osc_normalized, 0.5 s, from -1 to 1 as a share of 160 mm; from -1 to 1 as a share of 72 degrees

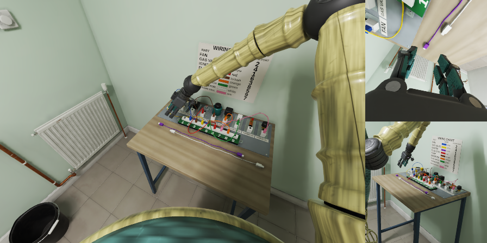R 782 90 143, 14 50 -85, -98 21 -4, 52. Base. Camera 132 2 684, 72 2 -69, 3 -100 0

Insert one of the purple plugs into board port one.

[0.034, 0.331, -0.350, 0.185, -0.031, -0.176, 0.07, 0.000, 0.000, 0.000]
